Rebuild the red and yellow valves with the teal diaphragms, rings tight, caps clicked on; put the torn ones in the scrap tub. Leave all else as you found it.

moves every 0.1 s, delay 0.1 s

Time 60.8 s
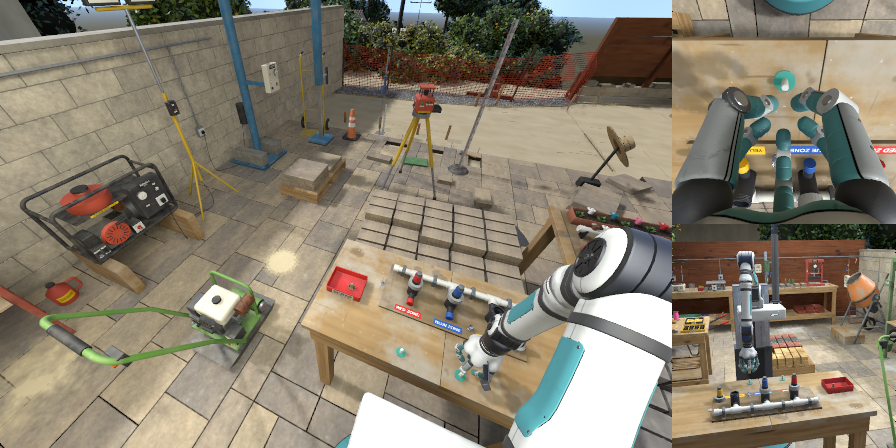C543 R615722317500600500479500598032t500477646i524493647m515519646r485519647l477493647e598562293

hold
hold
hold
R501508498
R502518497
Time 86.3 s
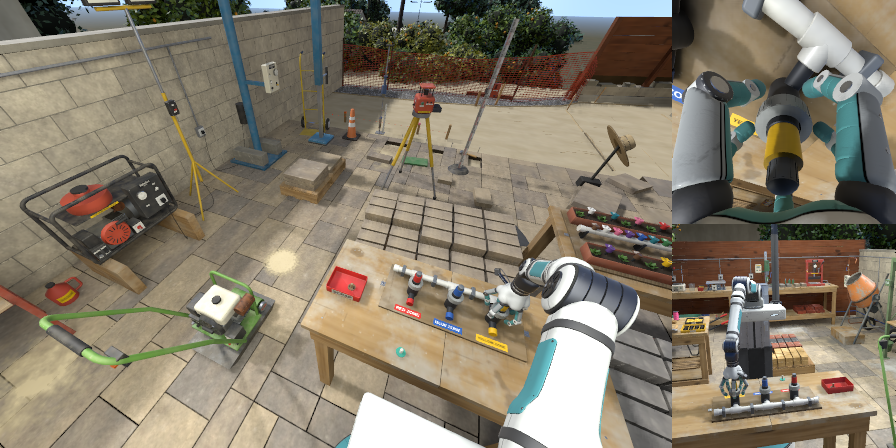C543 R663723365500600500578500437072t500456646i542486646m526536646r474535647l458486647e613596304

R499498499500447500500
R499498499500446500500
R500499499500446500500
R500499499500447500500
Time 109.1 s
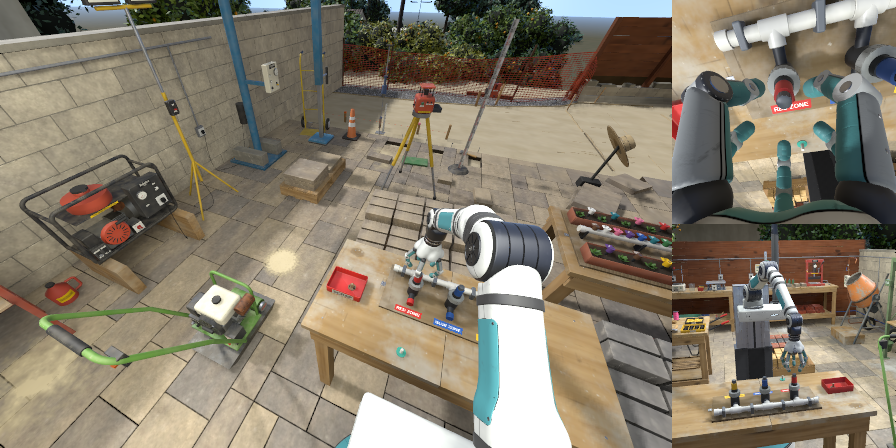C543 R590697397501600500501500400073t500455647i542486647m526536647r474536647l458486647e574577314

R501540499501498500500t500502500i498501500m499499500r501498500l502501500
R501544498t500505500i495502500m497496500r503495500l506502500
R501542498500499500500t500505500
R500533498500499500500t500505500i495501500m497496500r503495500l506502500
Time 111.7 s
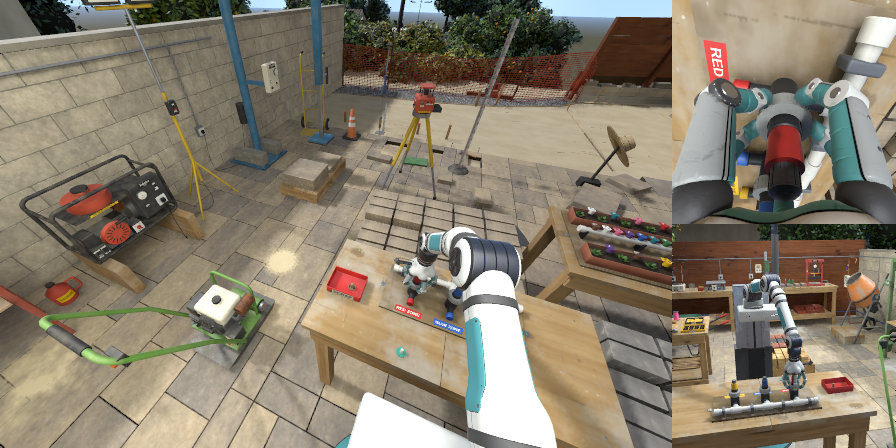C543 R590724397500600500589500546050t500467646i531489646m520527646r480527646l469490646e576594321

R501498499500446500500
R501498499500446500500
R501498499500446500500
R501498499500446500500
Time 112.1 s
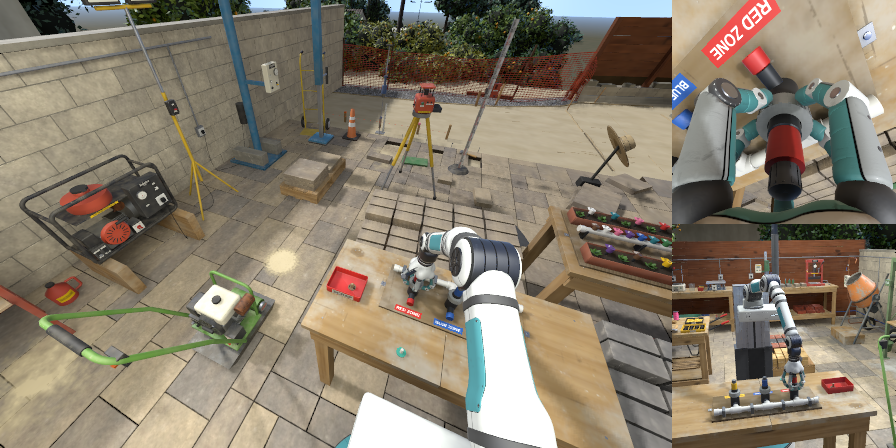C543 R590724397500600500529500596050t500467646i531489646m520527646r480527646l469490646e576594321

R501498499500446500500
R500498499500447500500
R500498499500447500500
R500498499500446500500
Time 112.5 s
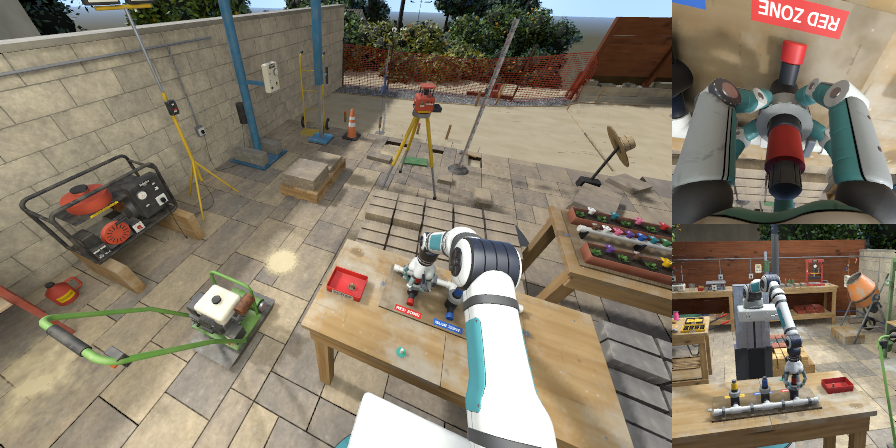C543 R590724397500600500452500588050t500467646i531489646m520527646r480527646l469490646e576594321

R500498499500446500500
R500498499500446500500
R500498499501446500500
R500498499501446500500
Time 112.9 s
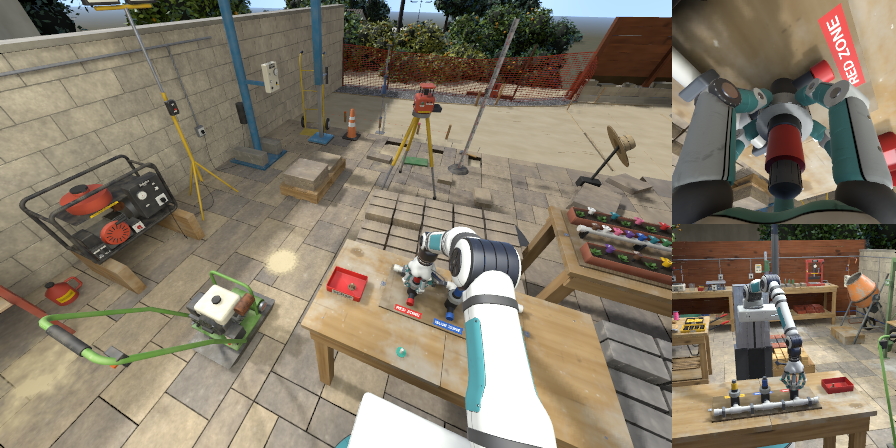C543 R590724397500600499404500527050t500467646i532489646m520527646r480527646l469490646e576594321

R500498499500447500500
R500498499500447500500
R500498498500446500500
R500498498500446500500t500527486i463514477m479467477r524468476l537513477
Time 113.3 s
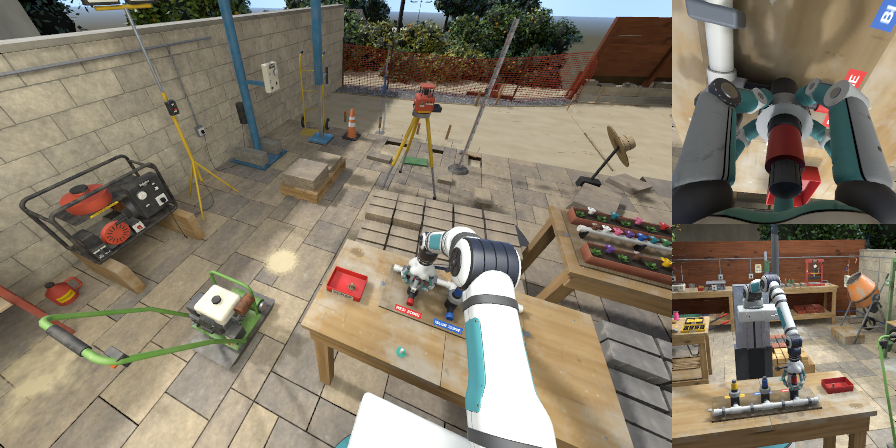C543 R590724397500600500413500450050t500467645i531489646m520527646r480527646l469490646e576594321

R500498498500455500500t500513495i482507492m490483492r512484492l518506492
R501498498501468500500t500499500i499500500m500500501r501500500l501500500
R501498498501482500500i500499500m500501500r500501500l499500500
R501499498500493500500
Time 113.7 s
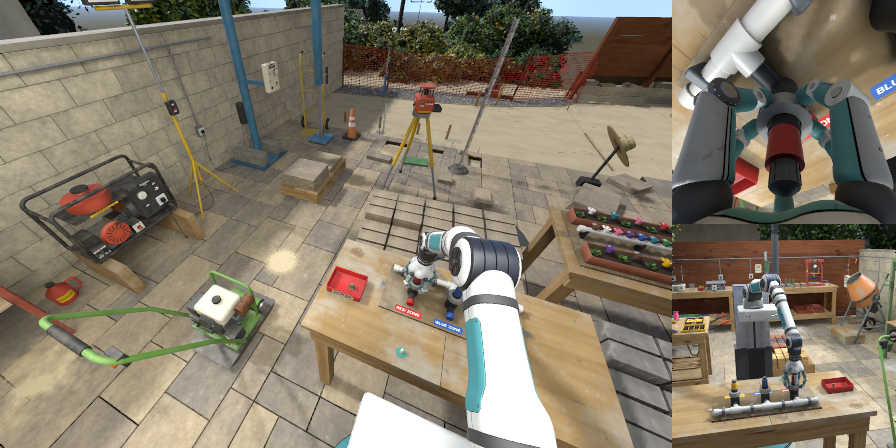C543 R590723397500600500456500410054t500465646i533489646m520529646r479528647l467489647e575594321

Rt500500499i500500499m500500499r500500499l500501499
Rt500499499i501500499m501500499r500501499l500500499
Rt500495500i505499500m504504500r497505500l495499500
Rt500491500i509498500m506507500r495508500l491497500
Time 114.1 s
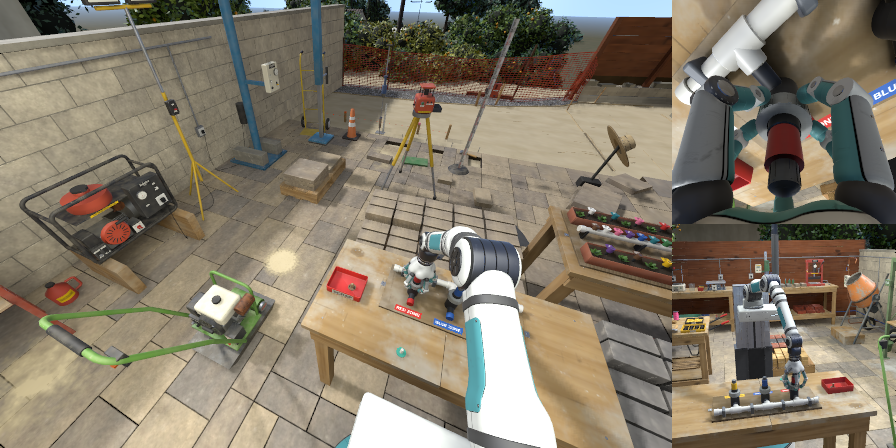C543 R590723397500600500458500409057t500464645i534488646m521530646r478529646l466489646e575594321

Rt500493501i507498501m505506501
Rm502503500r498503500l495499500
R500498499500507500500l499500500
R500498499500517500500
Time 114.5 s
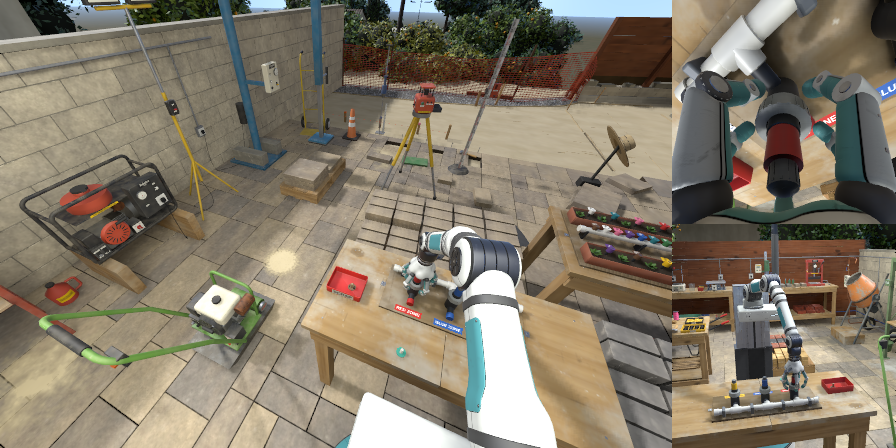C543 R591723397500600500457500410072t500456646i542486647m526536646r474536646l458486646e575594321

R500499499500530500500
R501499499500544500500
R501499499501551500500
R501499498501553500500
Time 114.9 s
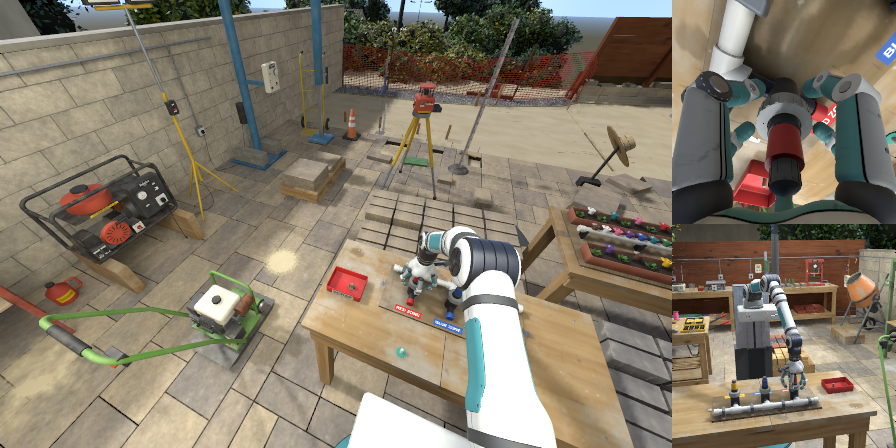C543 R591723397500600499418500443072t500456646i542486647m525536646r474536646l458487646e575594321

R500499498500554500500
R500499499500554500500
R500499499500553500500
R501499499500553500500
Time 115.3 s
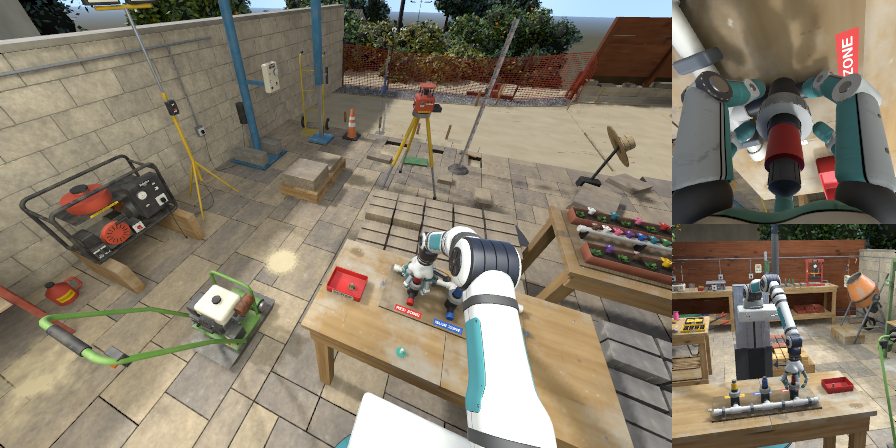C543 R590723397500600500402500519072t500456646i542486647m525536646r474536646l458487646e575594321

R501498499500554500500
R500499498500554500500
R500499498501554500500
R500499498501553500500
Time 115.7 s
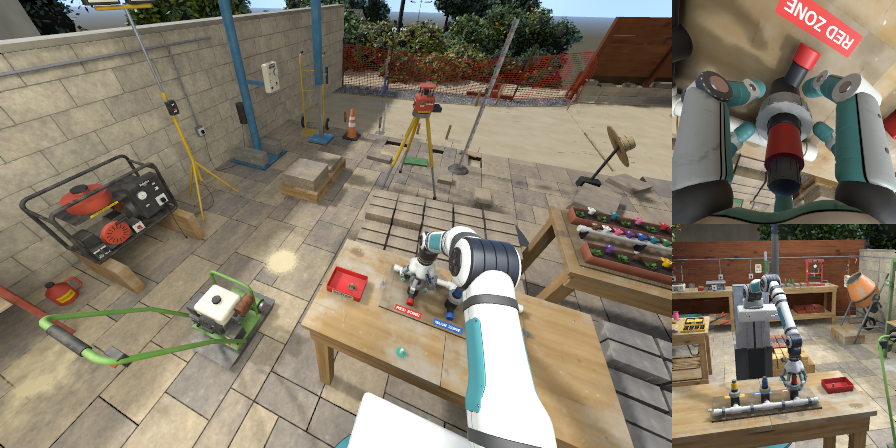C543 R590723397500600499445501583072t500456646i542486647m525536646r474536646l458487646e575594321

R501498499500553501500
R501498499500554501500
R501499499500554500500
R500499498500553500500
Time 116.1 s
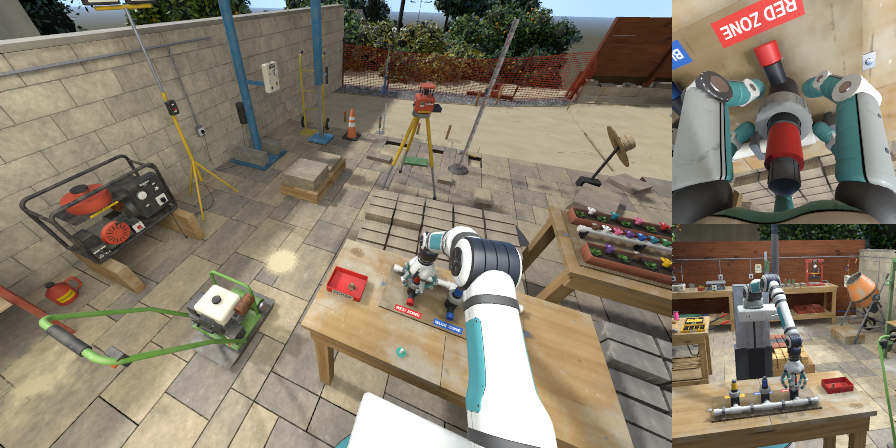C543 R590723397500600500521500598072t500456646i542486647m525536646r474536646l458487646e576594321

R500499498500553500500
R501499499500554500500
R501499499500554500500
R501499499500553500500
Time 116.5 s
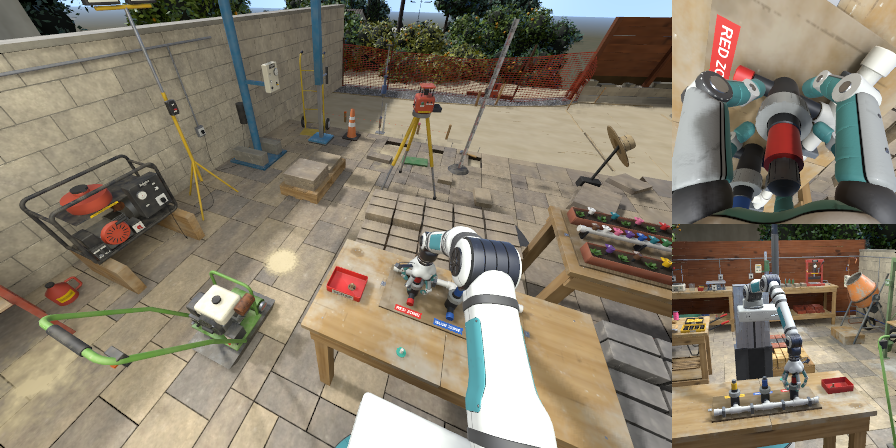C543 R591723397500600500585500553072t500456646i542486647m525536646r474536646l458487646e576594321

R500499498501553500500
R500499498501554500500
R500498499500554500500i499500499
R501498499500553500500t500503500i496502499m499498500r502498500l503501500
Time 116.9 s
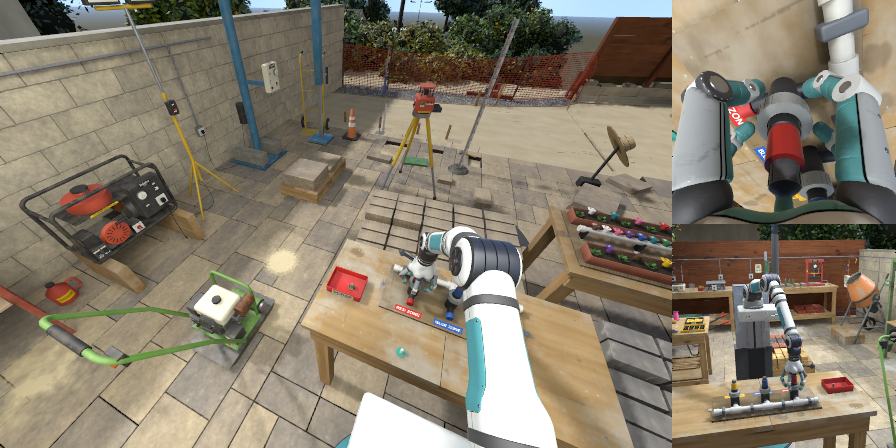C543 R590723397500600500597500476072t500456646i542486647m525536646r474536646l458487646e576593321

R501499499500553500500t500507500i493503500m497495500r504495500l506502500
R500499498500554500500t500510500i491503500m495492500r506492500l509503500
R500499498500554500500t500505499i493502499m496494499r504494499l507502499
R500499499500548500500t500500501i500500501m500501500r500500501l500500501
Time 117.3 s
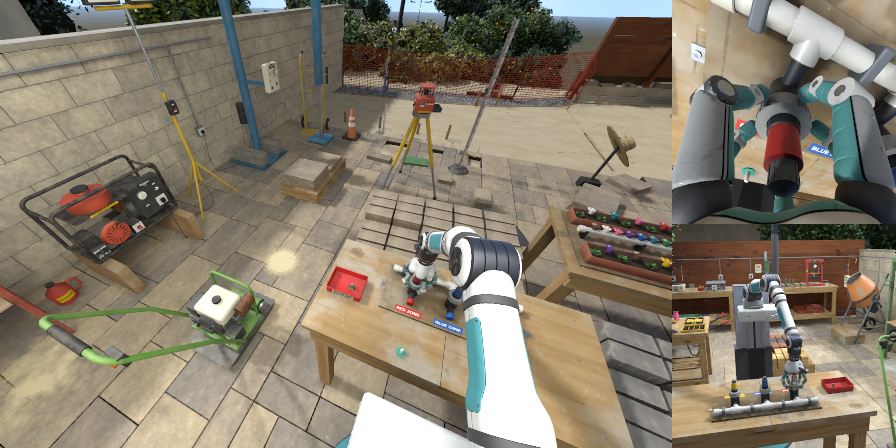C543 R590723397500600500551500414058t500464646i535489646m522530646r478530646l465489646e576594321

R501499499500536500500t500499500i501500500m500500501r500499500l501500500
R501499498500518500500t500513495i483506493m490486494r510486493l517505493
R500499498500497500500t500529486i463512478m477469480r523469479l537512479
R500498499501476500500t500538476i453516463m471461464r529460463l548515462
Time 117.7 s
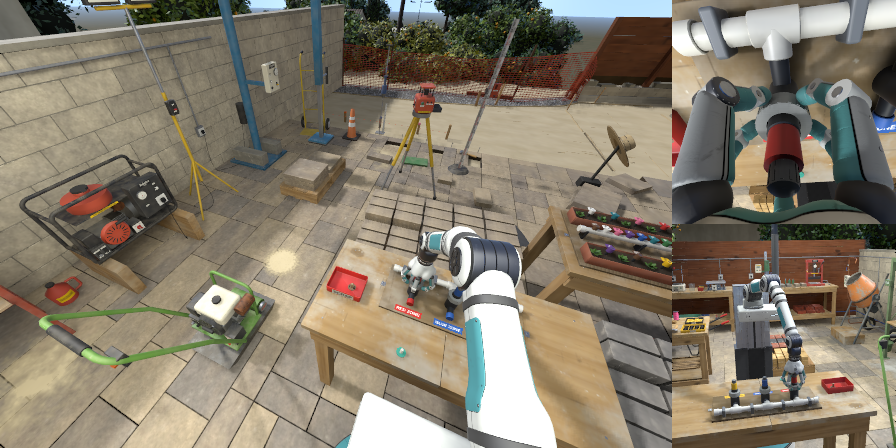C543 R590724397500600500511499401052t500466646i532489646m520527645r480527645l467489646e576594321

R500497499501459500500t500535479i455514466m473463468r527462467l546514466
R500497499500450500500t500532482i459513471m475466472r525464471l543512470
R500497499500447500500t500530483i460512473m477467475r524466474l541511473
R500497498500446500500t500529484i462512475m478469476r523467475l539511474
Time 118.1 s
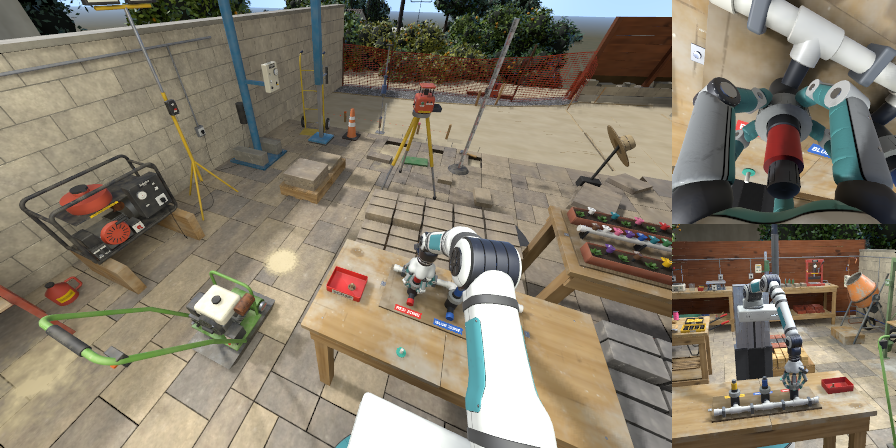C543 R590724397500600500567500425050t500467645i531490645m519527645r481527645l468490645e575594321

R501497498500446500500t500528485i462511476m478469477r523468476l539511475
R501497498500446500500i463511476
R501497498500446500500
R501497498500447500500m478470478r522468477l538510476
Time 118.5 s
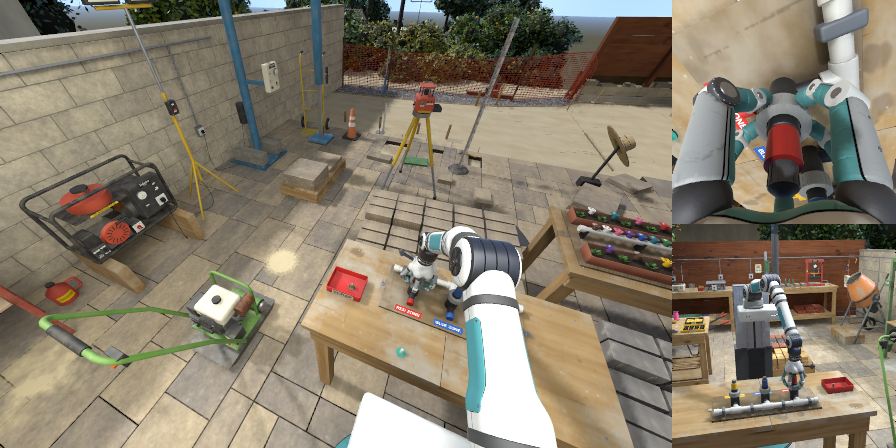C543 R590724396500600500600500496050t500467645i531490645m519526645r481527645l468490645e576594320

R501497498500447500500
R501497498500446500500
R501497498500446500500
R501497499500446500500
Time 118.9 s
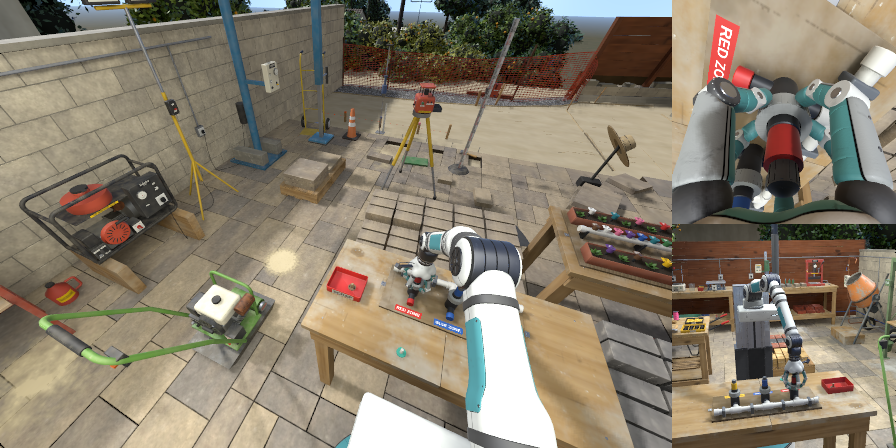C543 R590723396500600500573500569050t500467645i531490645m519527645r481527645l468490645e576593320

R501497499500446500500
R501497499500447500500
R501497499500447500500
R501497499500446500500
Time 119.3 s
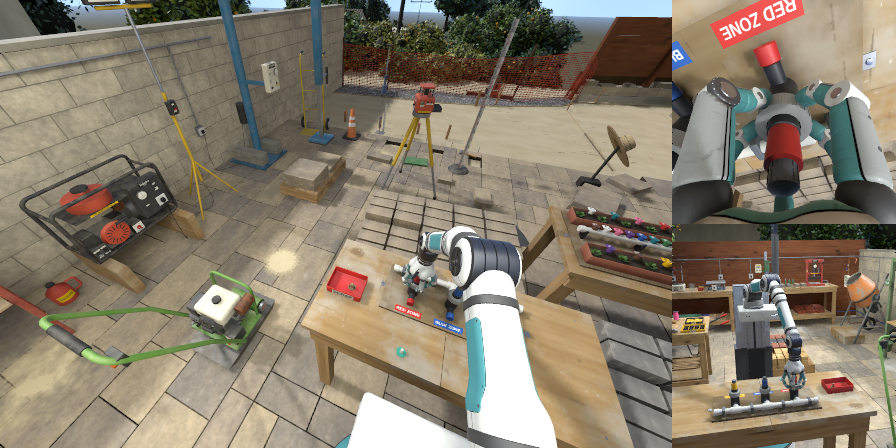C543 R590723397500600500502500600050t500467645i531490645m519527645r481527645l468490645e576594321

R501497499500446500500
R501497499500446500500
R501497499500446500500
R501497499500446500500
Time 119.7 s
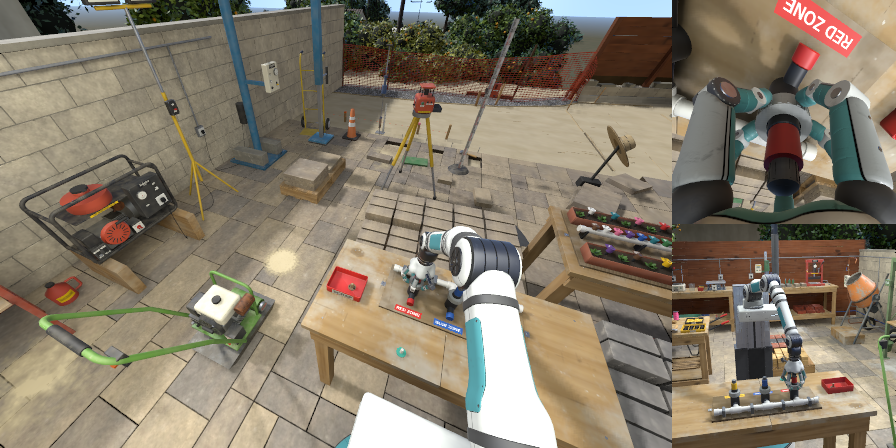C543 R590723397500600500430500571050t500467645i531490645m519527645r481527645l468490645e576594321

R501497499500447500500
R501497499500447500500
R501497499500446500500
R501497499500446500500i463510477r521468477
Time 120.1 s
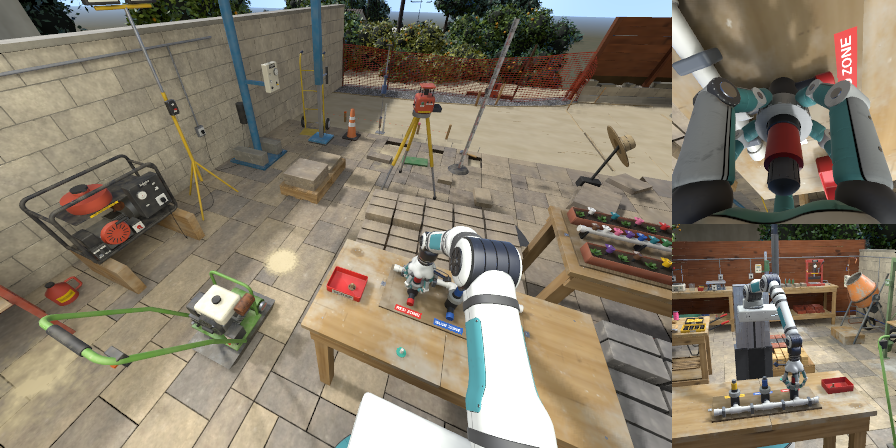C543 R590723397500600500400500499050t500467645i531490645m519527645r481527645l468490645e576594321

R501497499500446500500
R501497499500446500500
R500497499500449500500t500520491i473508486m484478486r516476486l529507485
R500497499501460500500t500506498i491502497m495493497r505492497l509502497
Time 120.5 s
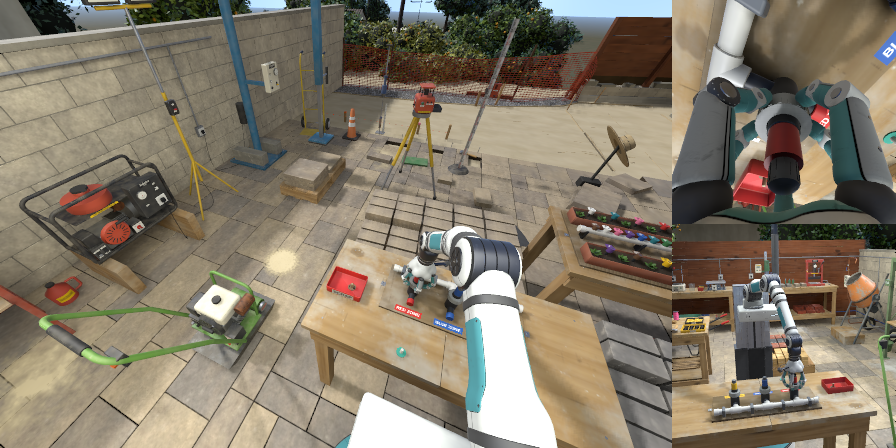C543 R591723397500600499431500428050t500467645i531490645m519527645r480527645l468490645e576594321

R500497499501473500500t500499500i500500501m500500501r500500501l500500501
R501498499500487500500i501500500m501500500r500501500l499500500
Rt500500499m500500499
R500499499t500500499m500500499r500500499l500500499
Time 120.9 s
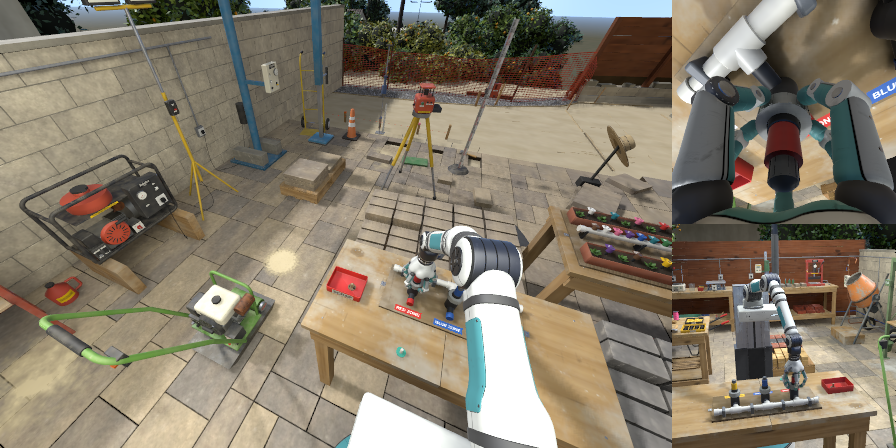C543 R591723397500600500458500409055t500465646i533490646m520529646r479529646l465489646e576593321

R500499499500500500500t500497499i502499499m501501499r499501499l498499499
Rt500492501i507497500m505505500r496505500l493497500
Rt500492501i509496500m506507500r495507500
Rt500495501i506497501m505505501r496505501l495498501
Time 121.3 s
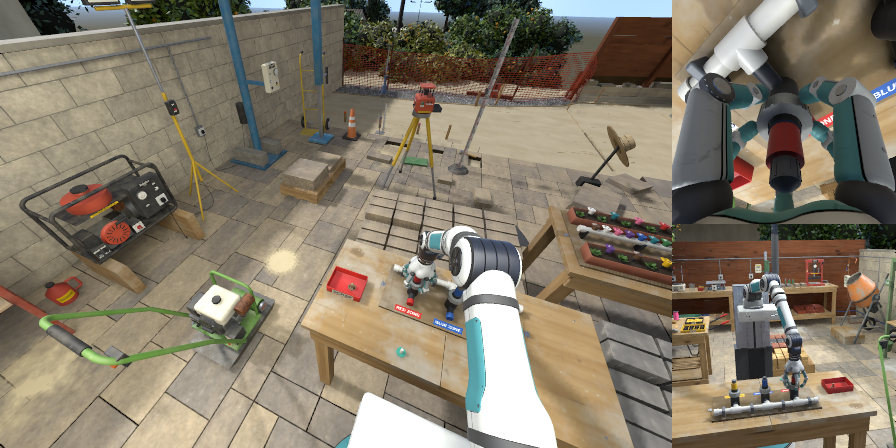C543 R590723397500600500458500409064t500459646i537488646m523532645r477532646l462488646e575593321

R501499498500502500500m502502501
R501499498500511500500
R500499498500522500500
R500499498500536500500
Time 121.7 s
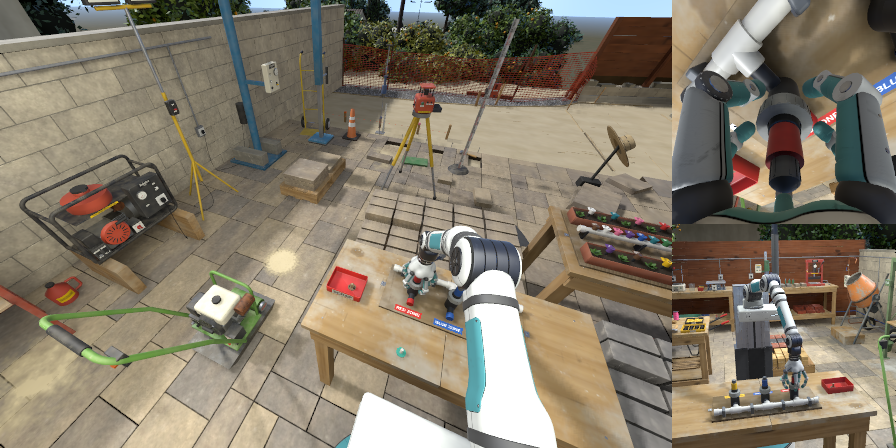C543 R591723397500600500448500414072t500456646i542486646m526535646r474536646l458487647e576593321

R500499498500547500500
R501498499500553500500
R501498499500554500500
R501499498500554500500
